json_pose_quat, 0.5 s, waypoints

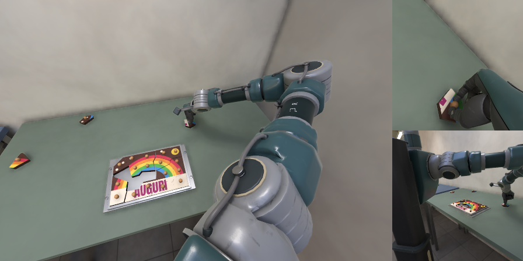R 441 -501 27, 0 -1 -100, 88 -48 0, 1, tips 15 35 124, 16 60 125, 6 44 71, -10 41 63, -21 39 57. Base. Head -55 49. Camera 96 -70 581, 38 -54 -75, -82 -57 0
{"arm": {"position": [0.441, -0.501, 0.027], "rotation": [0.003, 0.859, 0.511, -0.001], "gripper": 0.001, "thumb": [0.015, 0.035, 0.124], "index": [0.016, 0.060, 0.125], "middle": [0.006, 0.044, 0.071], "ring": [-0.010, 0.041, 0.063], "little": [-0.021, 0.039, 0.057]}, "base": [0.000, 0.000, 0.000], "head": [-0.960, 0.850]}

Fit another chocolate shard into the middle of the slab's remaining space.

{"arm": {"position": [0.439, -0.461, 0.072], "rotation": [0.002, 0.814, 0.581, -0.002], "thumb": [0.016, 0.042, 0.122], "index": [0.017, 0.053, 0.123], "middle": [0.006, 0.044, 0.066], "ring": [-0.010, 0.041, 0.059], "little": [-0.021, 0.040, 0.053]}}
